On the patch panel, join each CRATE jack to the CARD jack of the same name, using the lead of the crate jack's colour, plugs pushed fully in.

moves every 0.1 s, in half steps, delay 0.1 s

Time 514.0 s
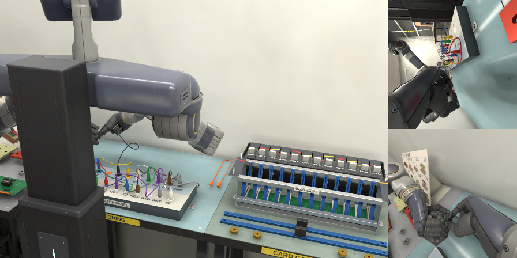C523 R413669622425564481487515598000t514538623i517557625m507545563r490543556l478542551e512642552 L411677621574562526467500594005t518468606i518439608m506457569r490459561l478459554e339638564

L496494496r500500502l500500503
L486486491r500500502l500500502
L475472489r500500502
L465458484r500500502e476480484
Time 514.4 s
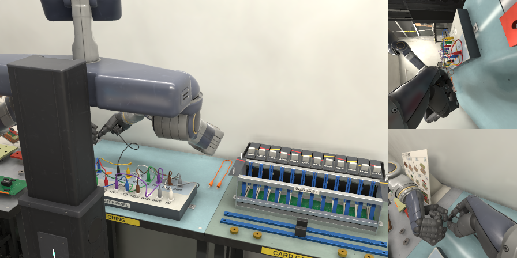C523 R413670622425564480487515598000t514538623i517557625m507545563r490543556l478542551e512642552 L409675620574562526467500594005t518467606i518438608m506457574r490460564l478460558e338638563

L462452484l501500501e476476484
L469460486r500500501e483482489
L482472490e490488493
L492486494
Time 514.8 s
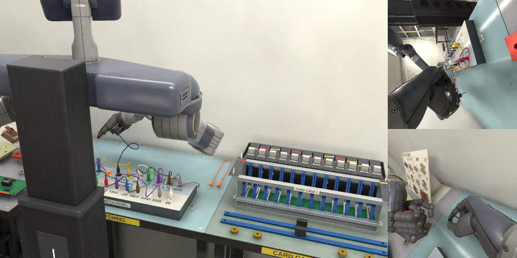C523 R413669622425564481487515598000t514538623i517557625m507545563r490543556l478542551e512642552 L402667618574562527466500594005t517467606i518438608m506457574r490460566l479461559e333634559

hold
hold
hold
hold
R509482486501498496500
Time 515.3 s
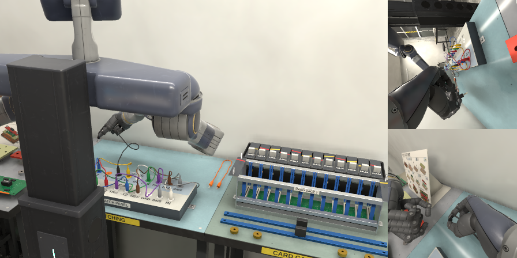C523 R413670622425564480487515598000t514538623i517557625m507545563r490543556l478542551e512642552 L401665617574562526467500594005t517467606i518438608m506457574r490460566l479461559e332633559

R517464475504494493500 L503500497
R531450458507490487500e540476500 L513498496497494506500
R543446438509488483500e554472495 L521498493494490511500
R554462424509488483500e559488478 L533500490491484517500
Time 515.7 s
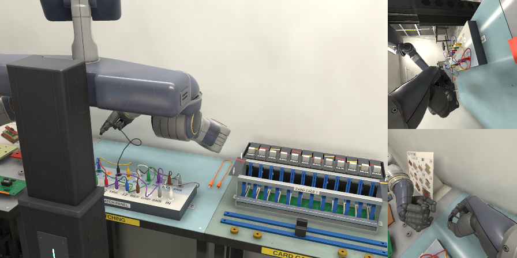C523 R417663618430568480484513598000t514538623i517557625m507545563r490543556l478542551e517639552 L402666617573563527465500594005t517467606i518438608m506457574r490460566l479461559e332633559

R560484415507490487500e561504462 L544500490487478521500
R561496411506490489500e562510452 L550500490486476525500
R561498411506490489500e561510448 L551502489486476525500
R563498413503492489500e557508444 L551504489484476524500
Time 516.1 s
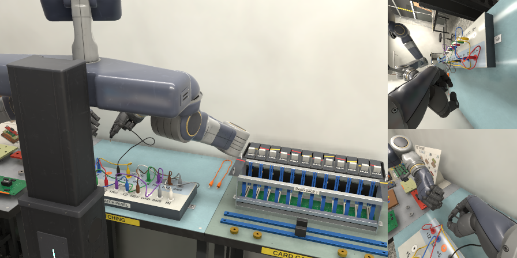C523 R431658598440577479478509597000t514538623i517557625m507545563r490543556l478542551e531639544 L411667616555578531449501586005t517467606i518438608m506457574r490460566l479461559e332630560

R561498411503492489500e555506439 L551506489483476523500
R561498411506490489500e553504434 L551508489483474523500
R563500410506490489500e551502429 L552512487482474521500
R563500410504490490500e547500422 L554512489480474520500
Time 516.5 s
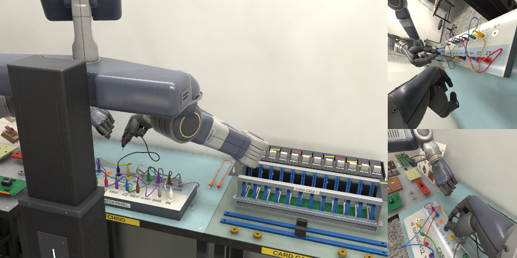C523 R443658582447582479474507596000t514538623i517557625m507545563r490543556l478542551e543640531 L420669614537588529436502577005t517467606i518438608m506457574r490460566l479461559e334625567

R563500413503490489500e546496418 L552514490480474520500
R563498413504490487500e544490411 L554518489480472517500
R560500413506492489500e539488400 L557522489480472517500
R554512418504492490500 L557526489480470514500
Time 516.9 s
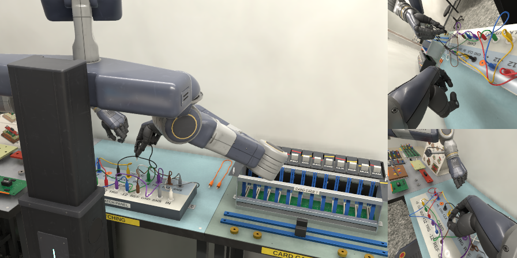C523 R458658561456588480467505594000t514538623i517557625m507545563r490543556l478542551e553640512 L432674611516597519420502560005t517467606i518438608m506457574r490460566l479461559e341621577

R547528431503492492500 L558528487480470511500
R528550458 L558530487480470511500e544500533
R511568483500498497500 L555530490482472510500e545498531
R501572496 L542524492486478506500
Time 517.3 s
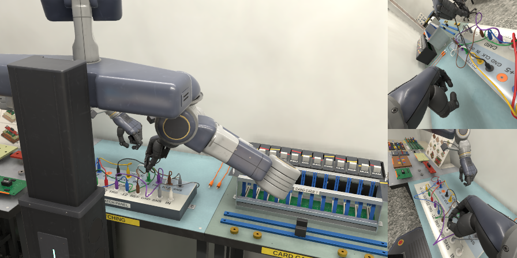C523 R467667549461590480464505593000t514538623i517557625m507545563r490543556l478542551e556640488 L445680608503600506408501540005t517467606i518438608m506457574r490460566l479461559e351620585

R499566499 L528516494492484503500
R499548499 L513508496496492501500
R500530497
R500516497
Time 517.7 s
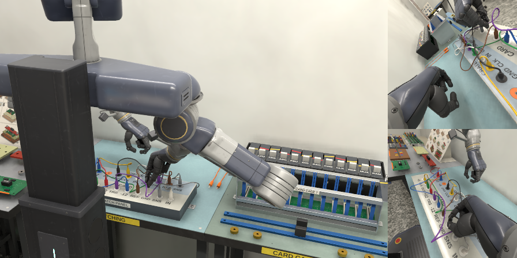C523 R467679549461590480464505593000t514538623i517557625m507545563r490543556l478542551e554642482 L450683607500600499405501531005t517467606i518438608m506457574r490460566l479461559e357621588

hold
hold
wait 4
R497500500 L499498499
hold
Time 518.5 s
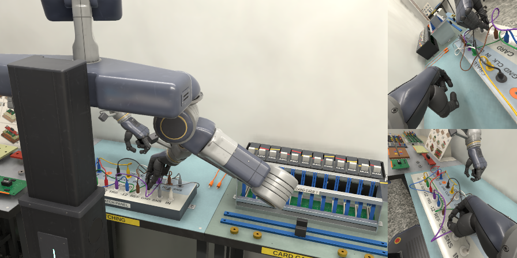C523 R467681548461590480464505593000t514538623i517557625m507545563r490543556l478542551e554643481 L450683607501600500405501531005t517467606i518438608m506457574r490460566l479461559e356621588

hold
hold
R501500499
R500502500
R500504500
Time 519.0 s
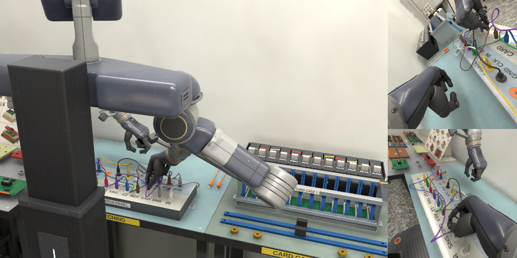C523 R467681549461590480464505593000t514538623i517557625m507545563r490543556l478542551e553643481 L450683607501600500405501531005t517467606i518438608m506457574r490460566l479461559e356621588

R499506499
R500508497
R500508497
R499508499
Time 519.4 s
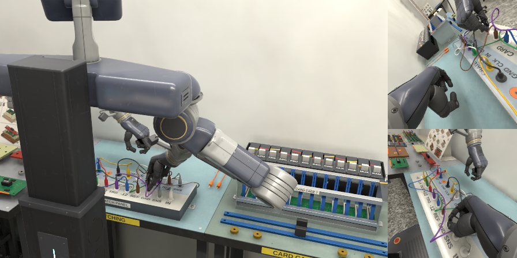C523 R467683549462590480464505593000t514538623i517557625m507545563r490543556l478542551e553643481 L450683608501600500405501531005t517467606i518438608m506457574r490460566l479461559e356621588

R499508499
hold
L499500499
hold
hold
